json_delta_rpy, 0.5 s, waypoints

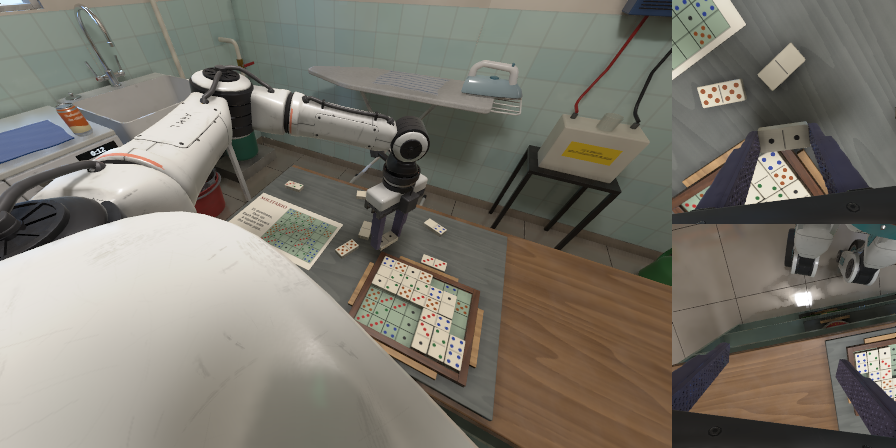R 322 -188 271, 0 0 -100, 0 100 0, 128. L 481 280 70, 1 1 -100, 99 -10 1, 58. Base. Head 49 46. Camera 123 61 533, 46 52 -72, 75 -66 0

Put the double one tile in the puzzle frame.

{"right": {"position": {"x": -0.1, "y": 0.0, "z": -0.3}}, "left": {"position": {"x": -70.6, "y": -113.3, "z": -5.2}, "rotation": {"roll": -0.4, "pitch": 0.4, "yaw": 18.7}, "grip": 0.42}, "head": {"pan": -0.1, "tilt": 0.0}}
